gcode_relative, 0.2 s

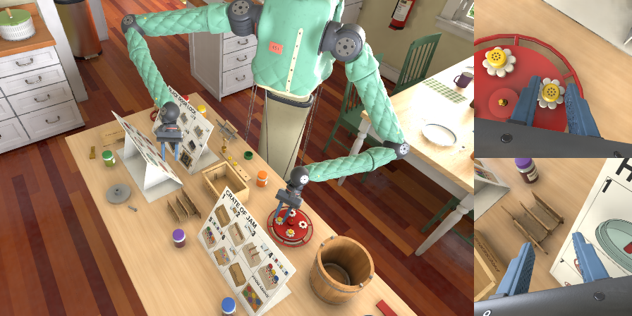R 652 -327 998, 61 29 -74, 42 -91 0, 46. L 633 219 850, 63 -11 -77, -17 -99 0, 30. Base. Camera 1440 302 2053, -64 -25 -73, -41 91 5

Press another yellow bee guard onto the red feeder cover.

T2 G91 G1 X-5.8 Y-6.7 Z15.1 A0.0 B0.3 C-0.5 S30.2
